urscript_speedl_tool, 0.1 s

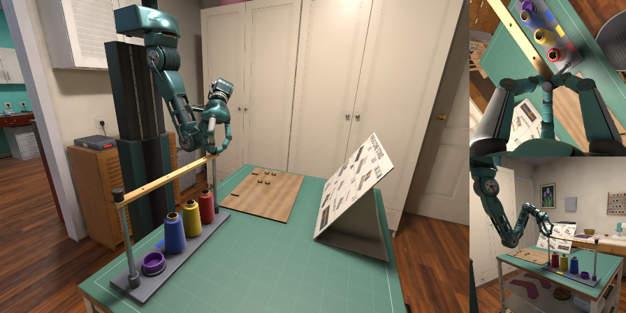R -66 205 675, -6 91 -42, 15 42 89, 13, tips 0 -14 150, 13 8 150, -12 7 150. Base. Camera 452, 0 32 95, 100 0 0

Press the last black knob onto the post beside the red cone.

speedl(in_tool([0.001, -0.012, -0.049, 0.00, 0.00, 0.00]), a=5)
rq_move(228)
set_thumb([0.000, 0.000, 0.000])
set_index([0.000, 0.000, 0.000])
set_middle([0.000, 0.000, 0.000])
set_base([0.000, 0.000, 0.00])
